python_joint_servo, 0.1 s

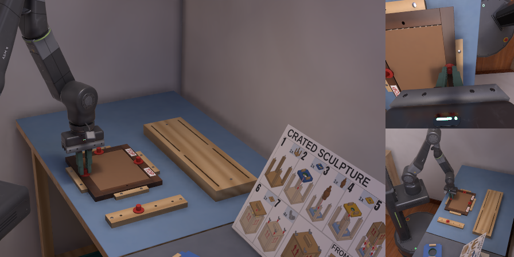R joints 21 41 116 0 23 110, 352 -185 34, 0 0 -100, -76 66 0, 12. Torso joints 472. Base. Camera -984 -976 905, 85 30 -43, 34 -94 3
arm.servo_j([0.374, 0.717, 2.028, -0.003, 0.393, 1.915])
arm.gripper.move(0.012)
torso.move(0.472)
base.move(0.000, 0.000, 0.000)

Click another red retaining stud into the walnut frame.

arm.servo_j([0.374, 0.750, 2.029, -0.006, 0.361, 1.916])
arm.gripper.move(0.000)
